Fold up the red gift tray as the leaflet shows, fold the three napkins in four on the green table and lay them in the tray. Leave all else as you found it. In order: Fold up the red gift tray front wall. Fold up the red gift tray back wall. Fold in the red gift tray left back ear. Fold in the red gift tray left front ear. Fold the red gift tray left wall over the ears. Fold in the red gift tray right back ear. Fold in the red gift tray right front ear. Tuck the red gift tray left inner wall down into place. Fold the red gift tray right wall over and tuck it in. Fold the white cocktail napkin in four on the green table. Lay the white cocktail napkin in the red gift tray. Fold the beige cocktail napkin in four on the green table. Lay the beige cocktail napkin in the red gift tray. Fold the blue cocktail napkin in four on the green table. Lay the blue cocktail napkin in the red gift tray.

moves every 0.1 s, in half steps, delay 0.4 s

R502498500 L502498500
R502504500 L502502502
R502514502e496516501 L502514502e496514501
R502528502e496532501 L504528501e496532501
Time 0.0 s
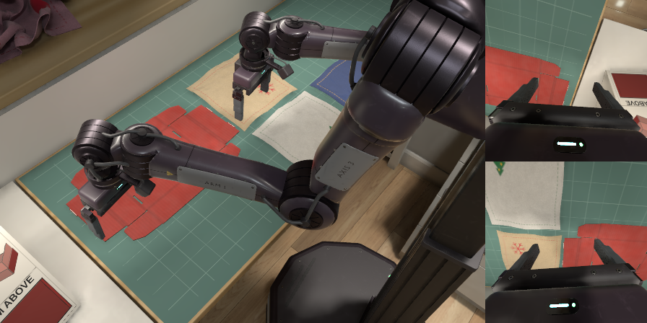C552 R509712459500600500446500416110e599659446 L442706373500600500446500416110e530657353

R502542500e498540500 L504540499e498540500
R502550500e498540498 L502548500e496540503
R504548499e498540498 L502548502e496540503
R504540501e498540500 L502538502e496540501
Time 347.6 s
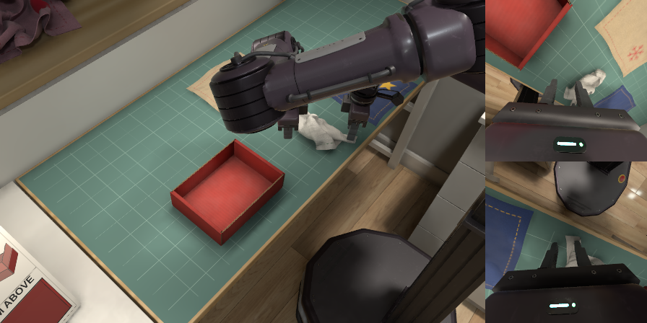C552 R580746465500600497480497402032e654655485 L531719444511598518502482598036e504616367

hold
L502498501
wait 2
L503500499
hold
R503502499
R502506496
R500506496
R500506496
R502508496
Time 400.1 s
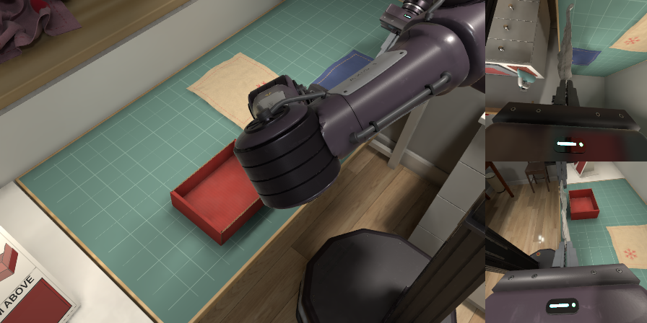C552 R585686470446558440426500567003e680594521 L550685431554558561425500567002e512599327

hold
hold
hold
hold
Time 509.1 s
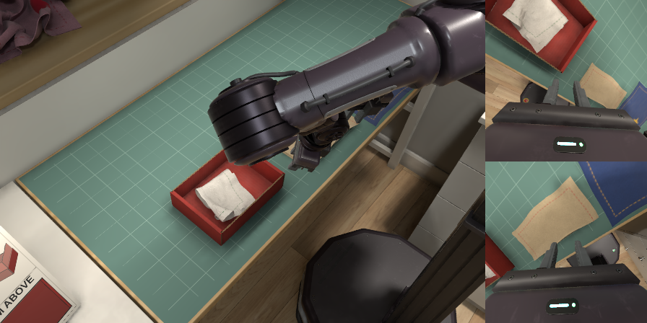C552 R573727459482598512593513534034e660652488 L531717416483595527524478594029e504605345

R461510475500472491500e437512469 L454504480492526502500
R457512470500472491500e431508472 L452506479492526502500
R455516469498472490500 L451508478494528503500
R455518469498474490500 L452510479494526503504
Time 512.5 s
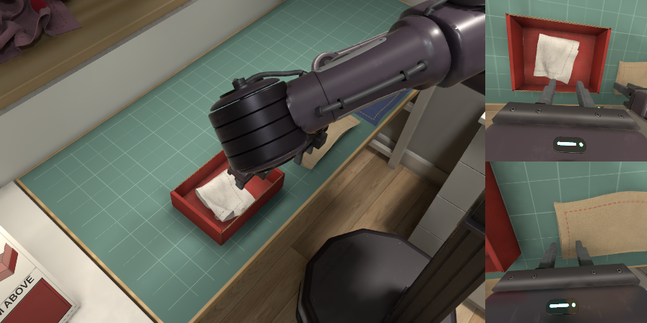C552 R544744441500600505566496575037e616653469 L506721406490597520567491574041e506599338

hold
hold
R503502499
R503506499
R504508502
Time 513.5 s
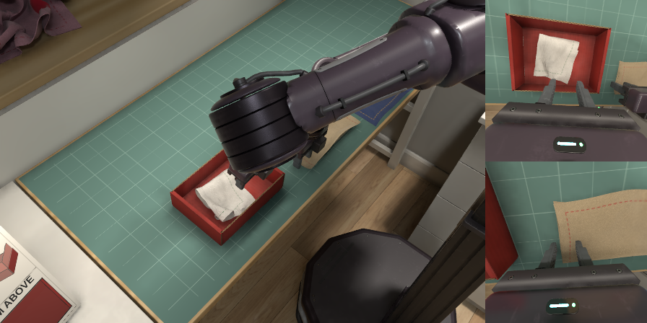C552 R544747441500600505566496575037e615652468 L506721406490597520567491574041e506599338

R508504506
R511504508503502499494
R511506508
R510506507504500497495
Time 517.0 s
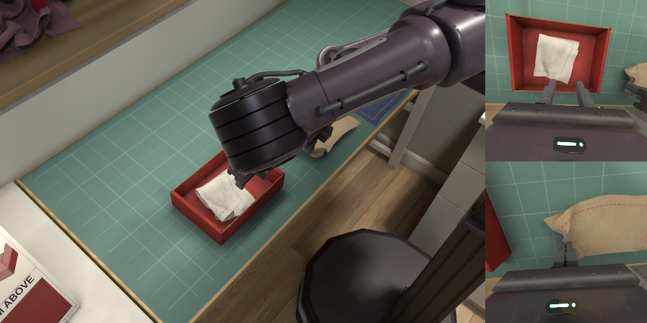C552 R549740446500600505566497575002e623655473 L506721406490597520567491574041e506599338

R519490519489500508500
R521492520488500509500
R524492522488500509500
R523492524488500509500
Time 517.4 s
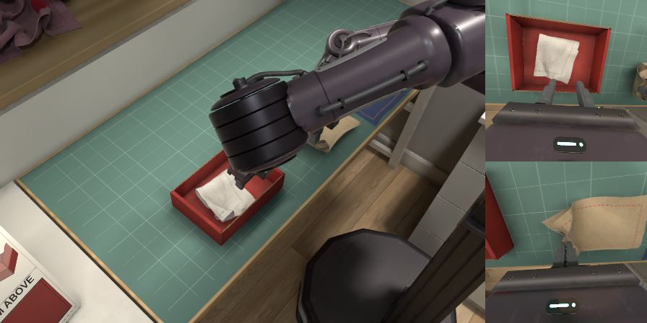C552 R552735450495600497566505575002e631656478 L506721406490597520567491574041e506599338

R523494524485500510500
R522498523485500510500
R522500523487500511500
R523500521487500511500
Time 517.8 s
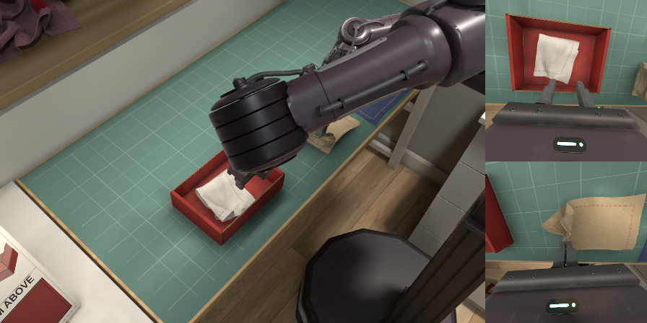C552 R556733455488599488566516574002e641655483 L506721406490597520567491574041e506599338

R522502523487500511500
R522506523488500509500
R523508521487500511500
R520508522489500512500e532494504
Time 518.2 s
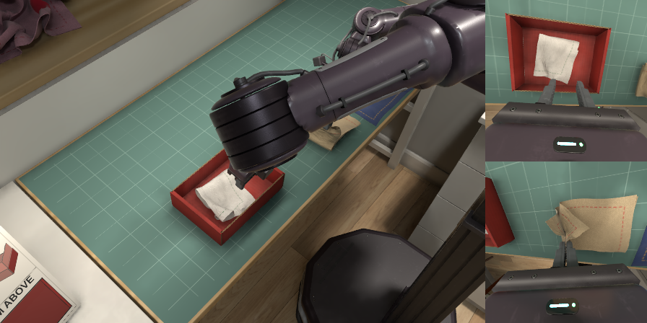C552 R561733460481596478564529571002e651653488 L506721406490597520567491574041e506599338

R518508517491500509500
R512506511494500506500
R506502506497500505500
R504500502499500502500
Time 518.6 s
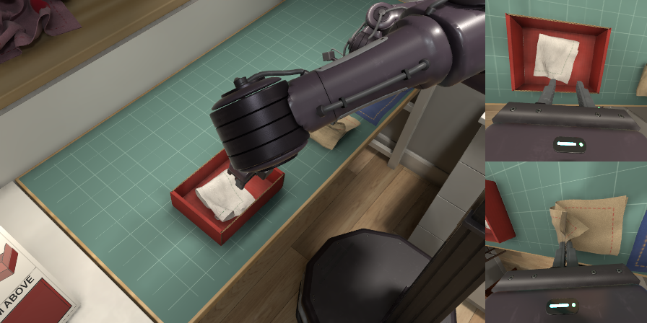C552 R565734465473591469561541568002e658651490 L506721406490597520567491574041e506599338

hold
hold
hold
R505498503496500503500
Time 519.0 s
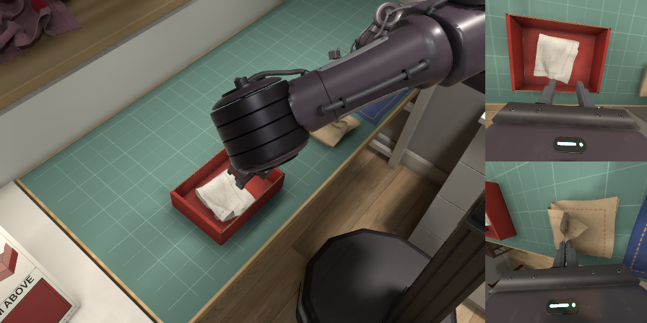C552 R567735467469589466559546566002e661651491 L506721406490597520567491574041e506599338

R510498507495500504500
R514500512492500507500
R516502513490500510500
R517502516490500510500
R517502516488500509500
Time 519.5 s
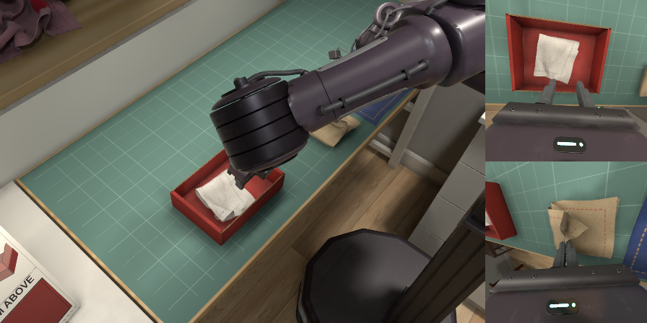C552 R567735468468588464559548566002e662650491 L506721406490597520567491574041e506599338

R515502515489500508500
R515502515491500509500
R517504516490500510500
R517504516490500510500
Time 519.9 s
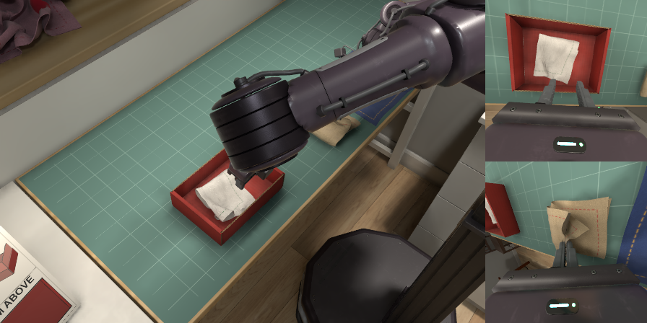C552 R570735470463583459555555562002e665649492 L506721406490597520567491574041e506599338

R517506516490500510500
R515508515489500508500
R511508513489500508500
R509510512491500509500
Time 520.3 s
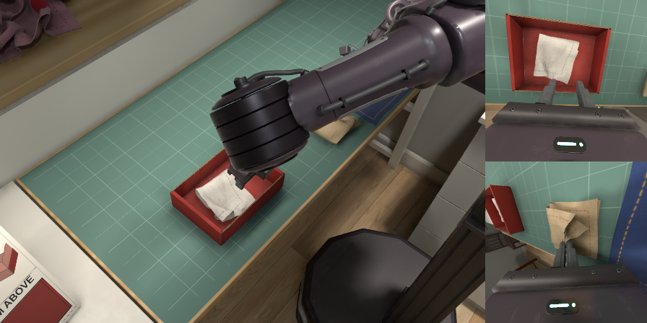C552 R573736474457576452551565557002e668648493 L506721406490597520567491574041e506599338

R509516509494500508500
R508516506494500508500
R504514505494500506500
R504512502496500503500
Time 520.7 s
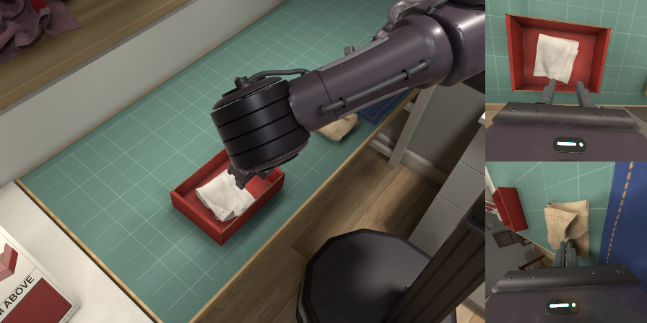C552 R576738477453570446547572552002e667648493 L506721406490597520567491574041e506599338

hold
hold
hold
hold
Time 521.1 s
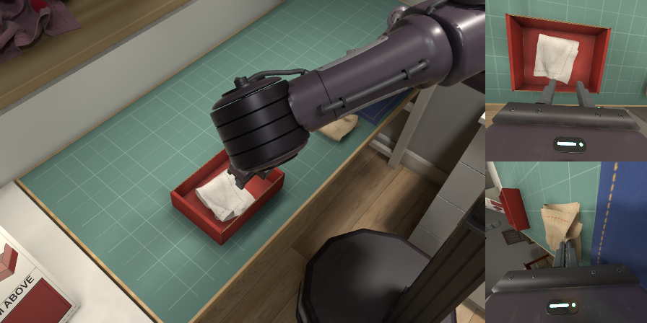C552 R577742479449564443542577548002e663649494 L506721406490597520567491574041e506599338

R499498502
R498498504
R496498503
R496498503500500500512
R501496503
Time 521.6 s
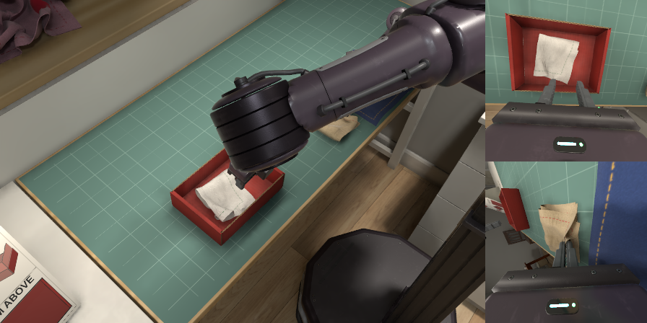C552 R577742479449564442543577548002e663649494 L506721406490597520567491574041e506599338

R504496502503500499500
hold
hold
hold
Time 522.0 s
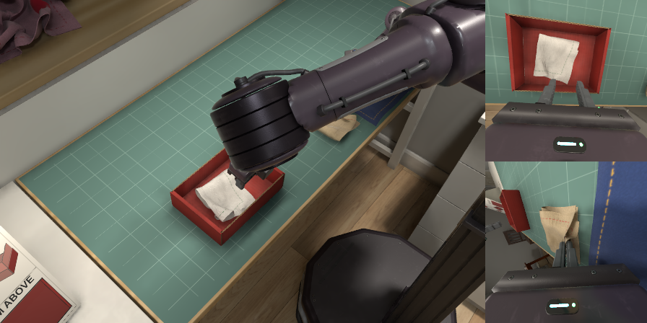C552 R576742480449564442543577548002e662649494 L506721406490597520567491574041e506599338

hold
hold
hold
hold
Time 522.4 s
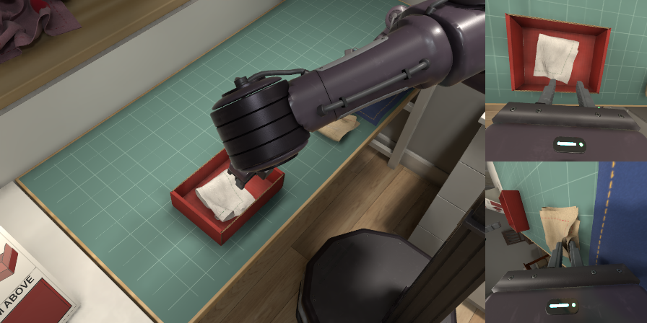C552 R576742480449565443543576548014e663648494 L506721406490597520567491574041e506599338

R501498498
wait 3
R508498506
R515498515
R521498525
R523496528
R524492531501500498500
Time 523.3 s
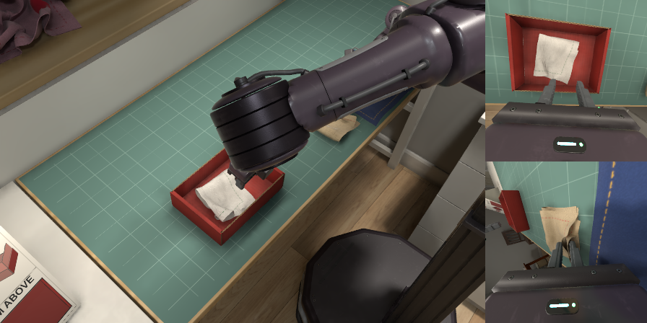C552 R576742480449565443543576548014e663648494 L506721406490597520567491574041e506599338

R524488531502500496505
R522482530505500496500
R520476527507500495509
R520474527508500493500
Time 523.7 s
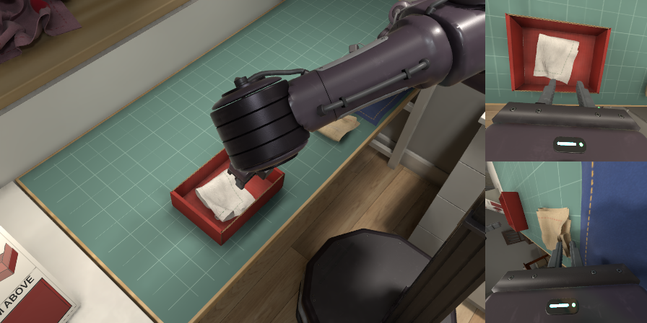C552 R581741487449565443543576549014e664646497 L506721406490597520567491574041e506599338

R519474528511500492514
R515472526513500493500e522484505
R511472526515500492508
R508470527518500492500
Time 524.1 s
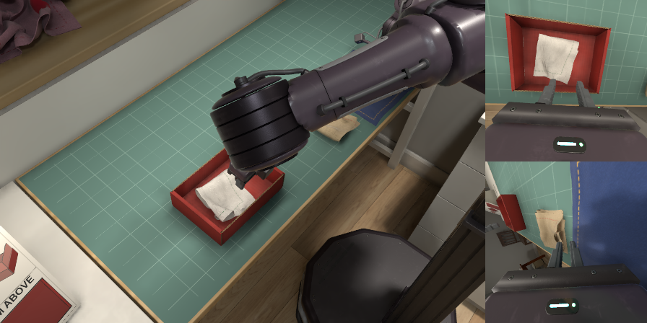C552 R585737493452569446546572552019e668643499 L506721406490597520567491574041e506599338

R508470527521500491504
R507474522518500492500
R503482515514502494500
R502490508
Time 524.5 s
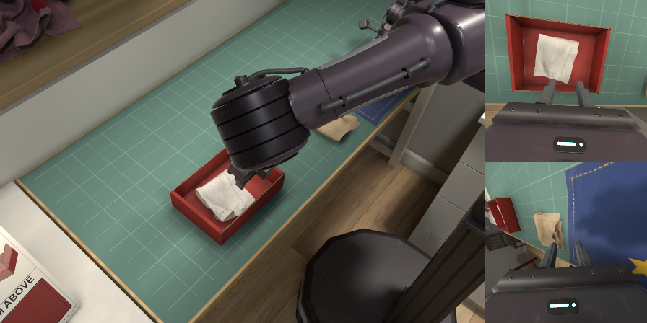C552 R588731499456578454550563559036e674639501 L506721406490597520567491574041e506599338

R502496501
hold
hold
L515496510501494498500
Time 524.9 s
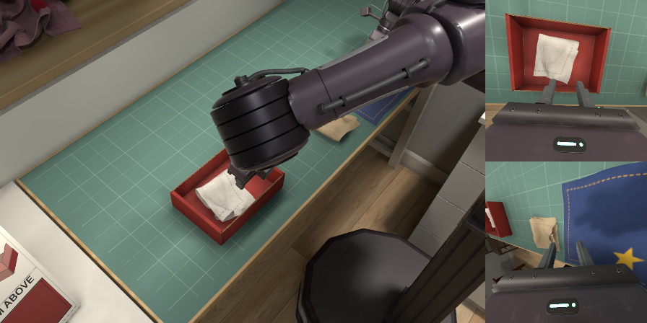C552 R589726504460585465554552566040e678635503 L506721406490597520567491574041e506599338

L529492522500486496500
L544490537499478493500
L556490548499472493503
L561492551500470491500
L559494550500468491500e487522559
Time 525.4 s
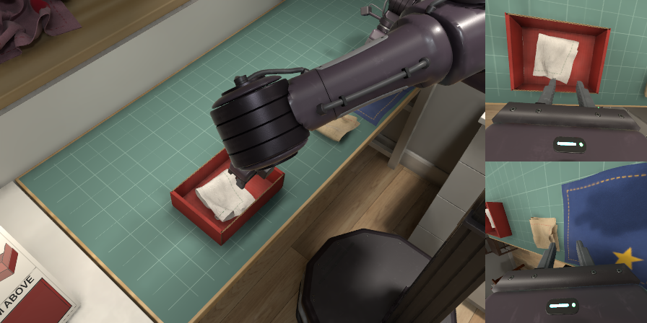C552 R589726504460585465554552566040e678635503 L507720407491597520566491575041e505599339

L559494547498468490500
L557496546498468492503
L555498545499468493500
L555500545499468493500
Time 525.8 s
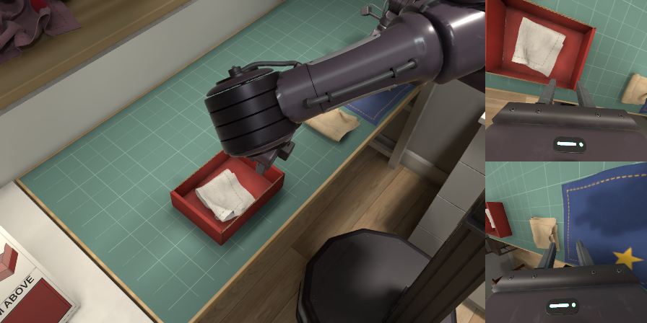C552 R589726504460585465554552566040e678635503 L518719417493598518549488586041e503603347

L555502545498468492500
L554504543498466492500
L554508543497466494500e516534568
L554510543497466494500e520534568
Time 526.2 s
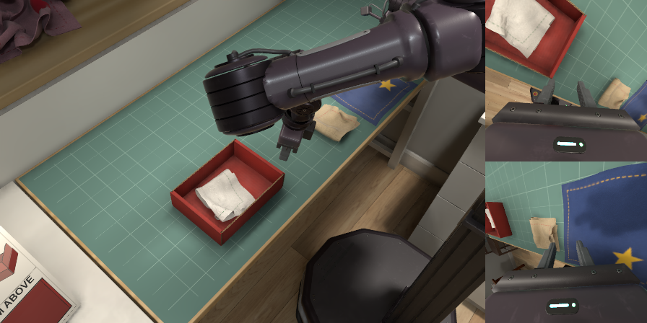C552 R589726504460585465554553566040e678635503 L531718428495599516525486596044e502609361

L553512544499466493500e526536562
L552516542498466495500
L552516539497466494500
L550518538497468494500
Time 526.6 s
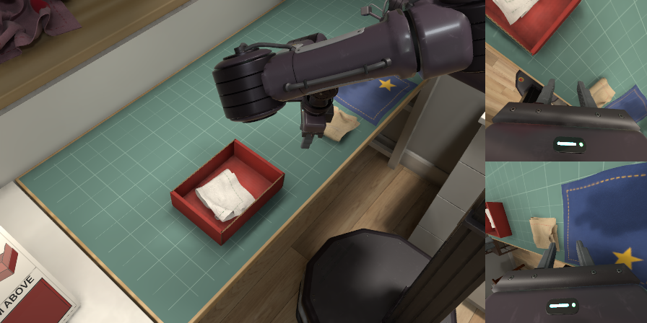C552 R589726504460585465554552566040e678635503 L544720440497599512496488599044e506619378

L548520537498468495500
L545520535497470496500
L541520533496472498500
L539520532498472499500
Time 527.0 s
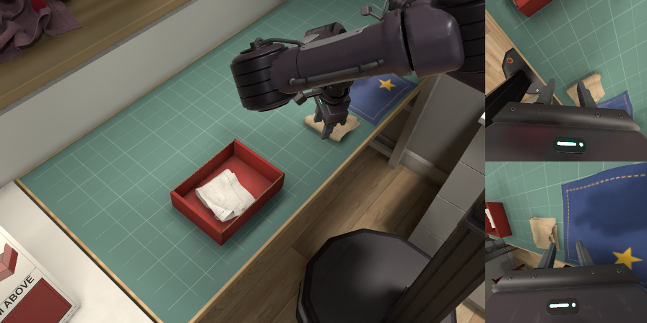C552 R589726504460585465554553566040e678635503 L556723450499600509470491595044e513628390

L539522530498470499500
L539524530497470501500
L537528529496472503500
L531530526497474501500
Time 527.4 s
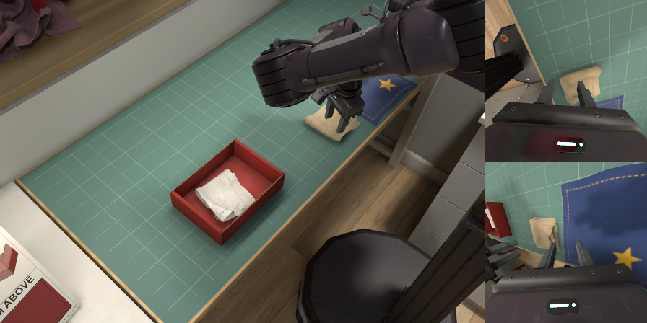C552 R589726504460585465554553566040e678635503 L566728458499600507449494586044e523635399

L523530517497482501500
L512530507497490501500
L506532501
L501530498
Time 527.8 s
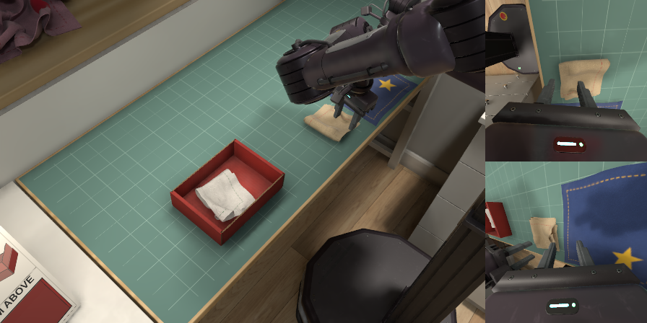C552 R589726504460585465554553566040e678635503 L574734465497600504431496572044e534640407

L499524497
L501516498
hold
L501500498
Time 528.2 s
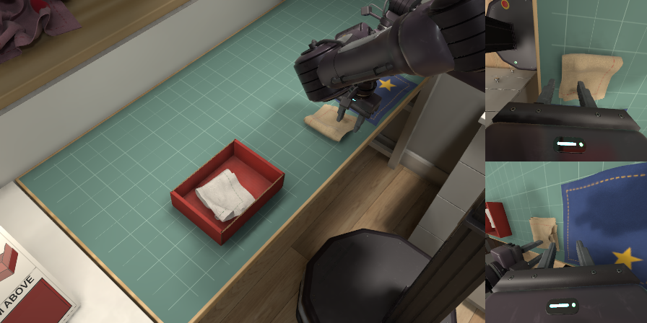C552 R589726504460585465554553566040e678635503 L577741468497600501426497567044e539641409

hold
hold
hold
L499498497
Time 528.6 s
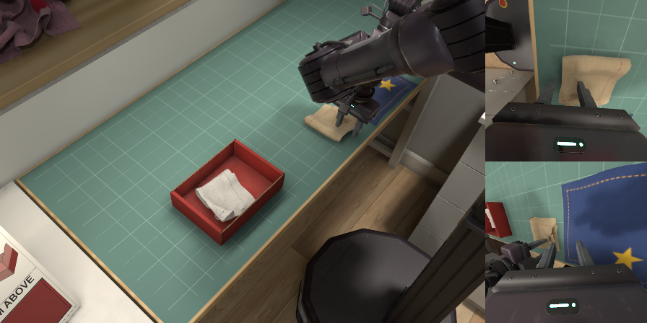C552 R589726504460585465554553566040e678635503 L577745468497600502426497567044e541642409

L496498495
hold
L500500496
hold
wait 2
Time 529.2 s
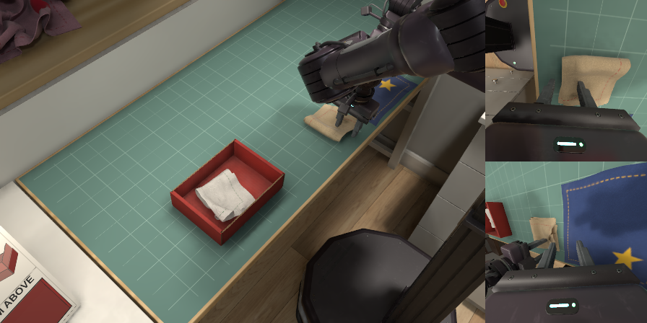C552 R589726504460585465554553566040e678635503 L576745467497600502426496567044e540642409

L499502497
L499506497
L501508498
L501508498
L499508497
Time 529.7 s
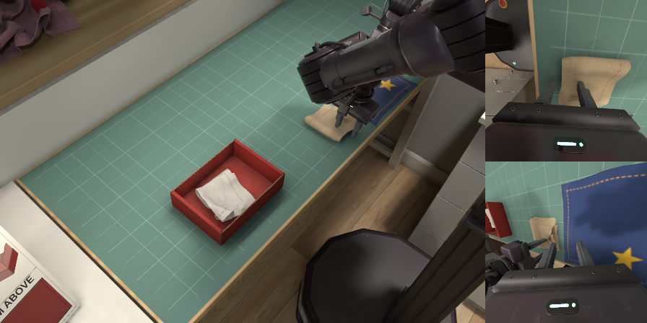C552 R589726504460585465554553566040e678635503 L576745467497600502426496567044e540642409

L499510497502500501497
L498510499
L496510500500498500492
L495508502
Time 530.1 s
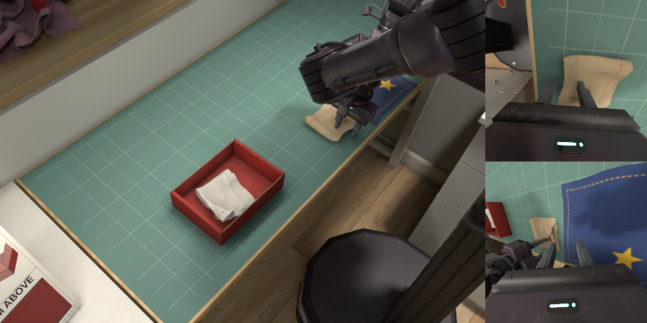C552 R589726504460585465554553566040e678635503 L576747467497600502426496567044e541643409

L496508500502500501494
L496506500
L496508500502500501494
L493506501
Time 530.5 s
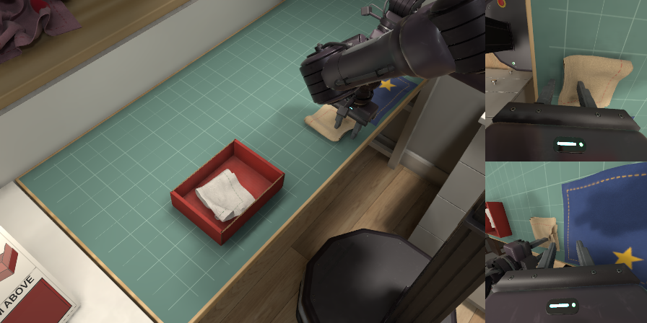C552 R589726504460585465554553566040e678635503 L576747468497600502425496567037e541643409

L496506500501500503490
L493506501503500504490
L496506498502500501495
L493508501502500501500
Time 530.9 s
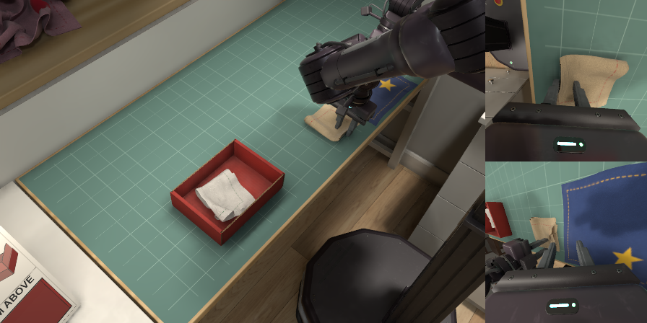C552 R589726504460585465554553566040e678635503 L575747468496600504426494567027e541642409

L493506501502500501492
L490508502502500501492
L487508502499500502494
L486508504499500502494
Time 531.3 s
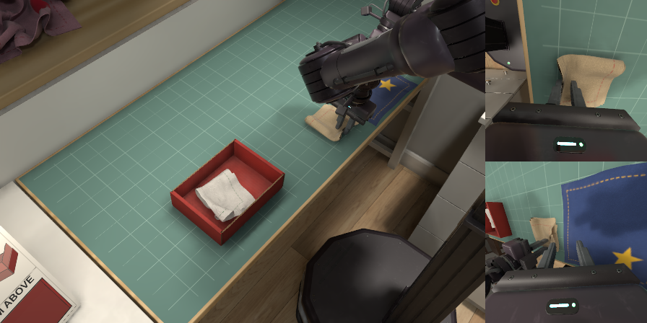C552 R589726504460585465554553566040e678635503 L574747469494600505426493567017e541642409

L486508501
L486508501
hold
L492508498502498501490
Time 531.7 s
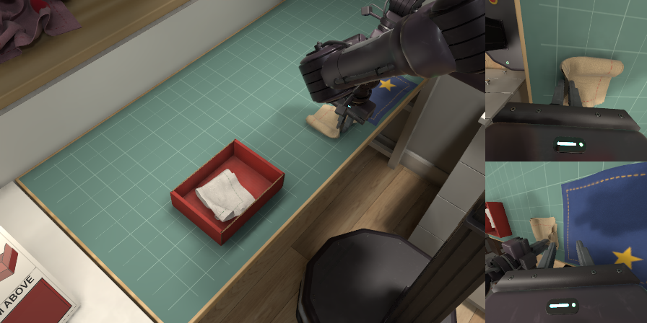C552 R589726504460585465554553566040e678635503 L574746470494600505426492567005e541642409

hold
hold
hold
hold
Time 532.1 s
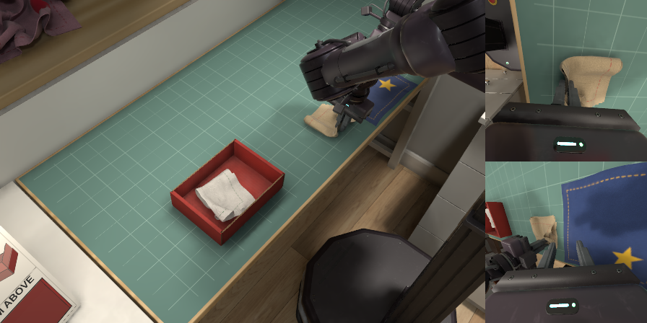C552 R589726504460585465554553566040e678635503 L573746471494600505426492567005e541642410

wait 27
L490502497
L489494499499498502500
L491482500
L493472501
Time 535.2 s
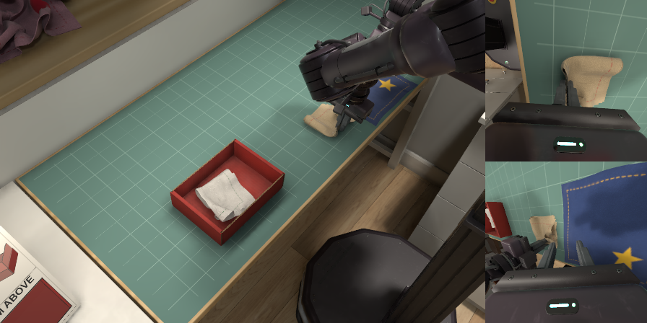C552 R589726504460585465554553566040e678635503 L573746471494600506426492567003e541642410

L494470499498500499500
L494470499
L490470502498500499500
L489472503498502499500
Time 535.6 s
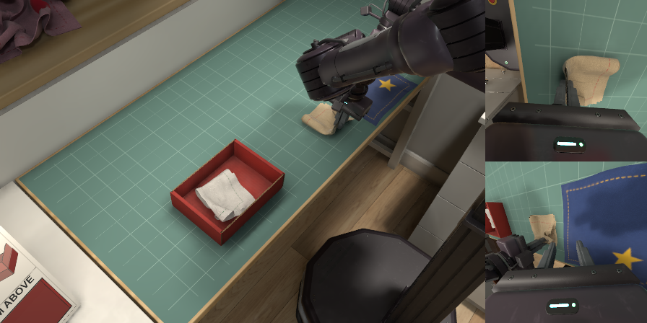C552 R589726504460585465554553566040e678635503 L571744471494600505425492566003e539641409

L489472503
L490472502498504499500
L493476501
L495484502500502500500
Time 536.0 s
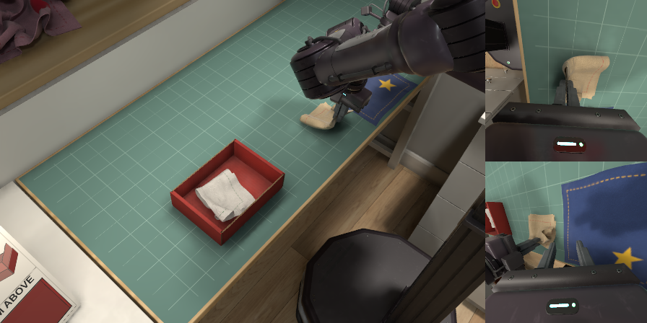C552 R589726504460585465554553566040e678635503 L569737472494600504426493567003e536639409

L496492498500502500500
hold
hold
hold
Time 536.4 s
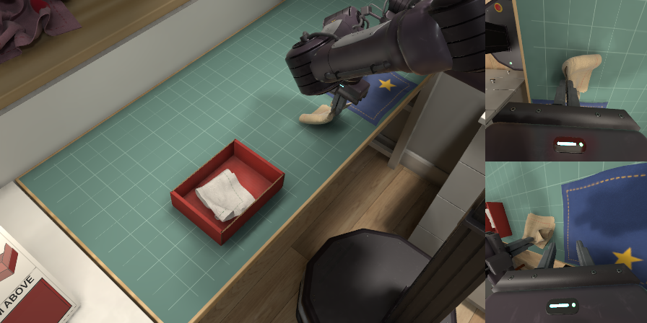C552 R589726504460585465554553566040e678635503 L568732473495600503427494568003e535638410

hold
L496488498500504500500
L490474497498508499500
L482462495498514499500
L479454493498518499500
L478454490498520499500
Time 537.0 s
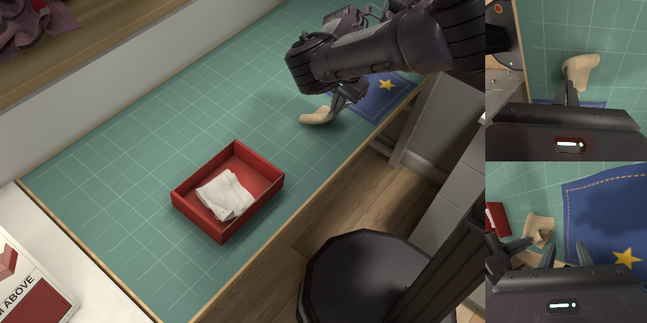C552 R589726504460585465554553566040e678635503 L567732473495600503428494569003e534638410

L475458487498520499500e471472498
L474464486498522499500e466464500
L473468483500524500500e464460499
L472470480500526500500e463458494
